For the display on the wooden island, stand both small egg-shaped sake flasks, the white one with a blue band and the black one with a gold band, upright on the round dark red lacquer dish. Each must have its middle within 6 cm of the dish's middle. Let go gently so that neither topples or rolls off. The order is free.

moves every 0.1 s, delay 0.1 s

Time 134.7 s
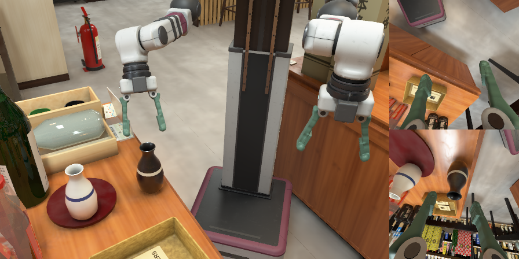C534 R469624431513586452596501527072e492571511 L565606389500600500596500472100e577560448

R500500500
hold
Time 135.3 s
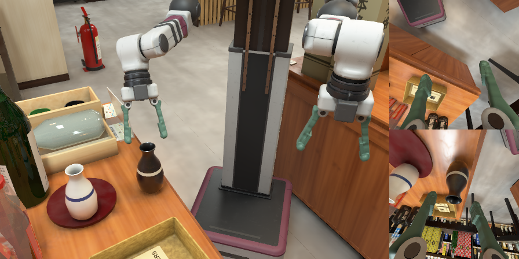C534 R469629429514586452596500528072e491570509 L565606389500600500596500472100e577560448

R503517491500500500460
R502510495500500500460
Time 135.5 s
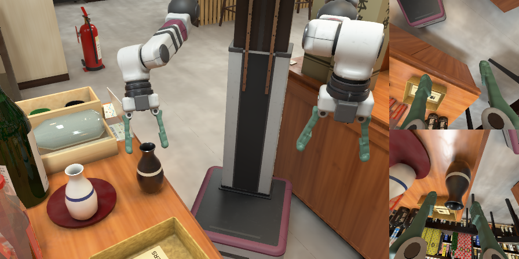C534 R470634426514587452596500528070e491570505 L565606388500600500596500472100e577560448

R501504497500500500460
R500501500500500500460
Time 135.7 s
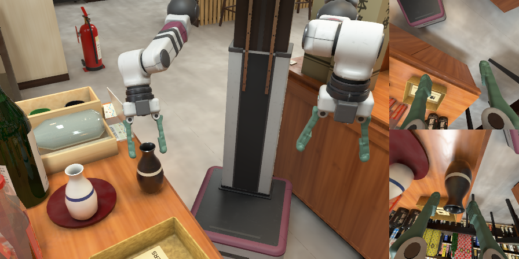C534 R470636425514587452596500528055e490570503 L565606388500600500596500472100e577560448

R500500500500500500460
R500500500500500500460
